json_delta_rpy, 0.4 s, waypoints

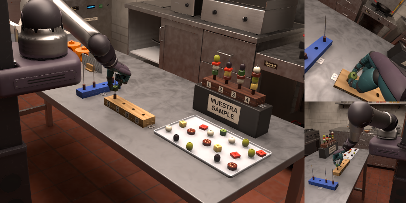R 389 140 85, -2 21 -98, 99 11 0, 9, tips 15 29 125, 15 62 126, 7 45 62, -10 43 56, -22 41 51. Base. Camera -319 -1090 657, 54 74 -41, 82 -57 5

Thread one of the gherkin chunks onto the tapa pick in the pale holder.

{"arm": {"position": {"x": 0.2, "y": 0.0, "z": -16.7}, "rotation": {"roll": 0.0, "pitch": -0.1, "yaw": 0.0}, "grip": 0.00, "thumb": {"thumb_x": 0.3, "thumb_y": 9.2, "thumb_z": -2.2}, "index": {"index_x": 1.2, "index_y": -9.8, "index_z": -2.6}, "middle": {"middle_x": 0.0, "middle_y": 0.1, "middle_z": 0.0}, "ring": {"ring_x": -0.2, "ring_y": 0.3, "ring_z": -0.1}, "little": {"little_x": 0.5, "little_y": 0.0, "little_z": -0.1}}, "base": {"forward": -0.1, "left": 0.1, "turn_left": 0.0}}
